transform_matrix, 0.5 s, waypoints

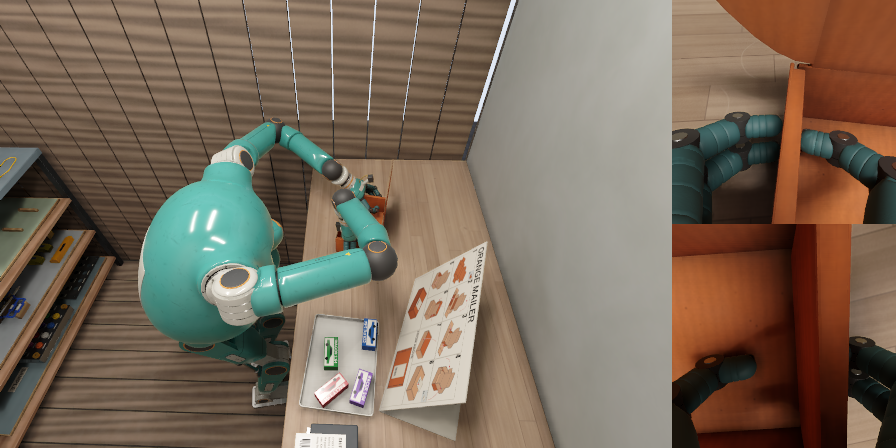R 415 57 2, 16 -9 -98, -42 -91 2, 40, tips 0 -29 129, 12 29 131, -12 29 130. L 544 224 27, 71 -23 -67, -33 -94 -3, 11, tips 0 19 130, 12 -9 130, -12 -9 131. Base. Camera 203 -694 1030, 12 65 -75, 98 -20 -1
right matrix: 0.895 -0.416 0.165 0.415 -0.405 -0.909 -0.093 0.057 0.189 0.017 -0.982 0.002; gripper: 0.040; thumb: 0.000 -0.029 0.129; index: 0.012 0.029 0.131; middle: -0.012 0.029 0.130
left matrix: 0.629 -0.327 0.706 0.544 -0.239 -0.945 -0.225 0.224 0.740 -0.027 -0.672 0.027; gripper: 0.011; thumb: 0.000 0.019 0.130; index: 0.012 -0.009 0.130; middle: -0.012 -0.009 0.131
base: 0.000 0.000 0.000

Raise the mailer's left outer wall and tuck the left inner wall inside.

right matrix: 0.896 -0.413 0.161 0.414 -0.399 -0.910 -0.112 0.055 0.193 0.036 -0.981 -0.008; gripper: 0.046; thumb: 0.000 -0.033 0.133; index: 0.012 0.028 0.131; middle: -0.012 0.031 0.133
left matrix: 0.613 -0.351 0.708 0.546 -0.238 -0.936 -0.259 0.224 0.754 -0.010 -0.657 0.029; gripper: 0.028; thumb: 0.000 0.024 0.130; index: 0.012 -0.021 0.130; middle: -0.012 -0.022 0.130
